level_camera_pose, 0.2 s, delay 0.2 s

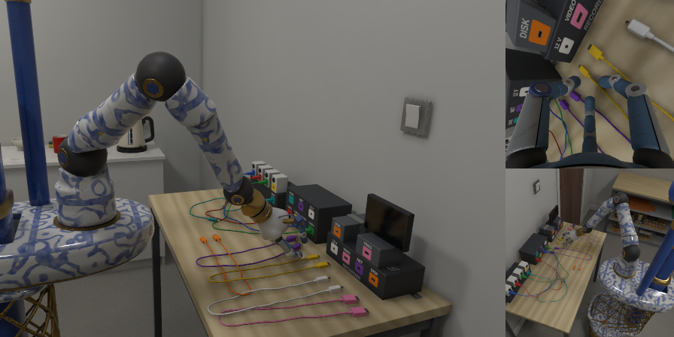R 139 495 996, 64 71 29, -64 70 -31, 33, tips 0 -24 147, 21 12 147, -21 13 147. Base. Camera 547, 1 27 96, 100 -4 0
R535624499564571529436570469033t500500500i500500500m500500500 B500500500

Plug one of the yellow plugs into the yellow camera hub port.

R546626497564571529436570469033
